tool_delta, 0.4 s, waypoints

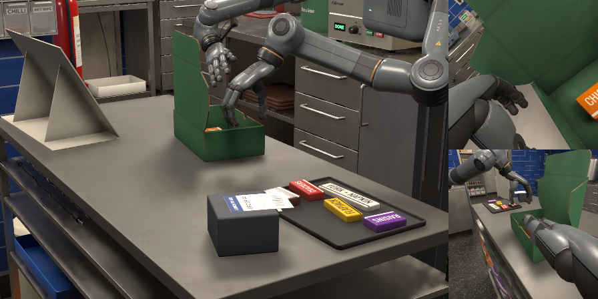R 34 446 2108, 58 76 -28, -30 -12 -95, 28, tips 58 103 74, 33 142 97, 6 153 101, -21 141 102. L 49 448 1684, 5 100 1, 94 -5 35, 64, tips 17 -6 124, 27 -87 125, 6 -87 124, -16 -87 121. Base. Camera 1404, 0 30 95, 100 1 0

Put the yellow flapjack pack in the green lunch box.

R500501500500499500499t500500500i500500500m500500500r499502497 L389512501505500500485t500492500i500504500m500504501r500507500 B500500500
